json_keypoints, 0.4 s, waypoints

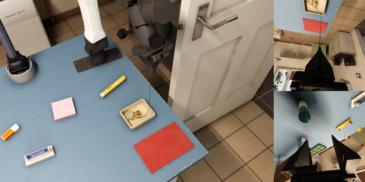R 337 -235 118, 39 7 -92, 32 93 21, 75. L 390 377 227, 53 7 -84, -10 99 2, 0. Camera 814 143 785, -55 24 -80, 43 90 -2
{"right": {"points": [290.5, -244.0, 228.5, 322.3, -279.1, 108.5, 352.4, -191.2, 128.3]}, "left": {"points": [325.9, 368.9, 328.3, 388.7, 387.4, 227.2, 390.7, 367.5, 226.8]}}

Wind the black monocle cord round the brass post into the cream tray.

{"right": {"points": [290.5, -243.8, 228.5, 322.3, -279.0, 108.5, 352.4, -191.1, 128.3]}, "left": {"points": [283.1, 357.1, 304.9, 346.1, 374.7, 203.8, 348.1, 354.8, 203.6]}}
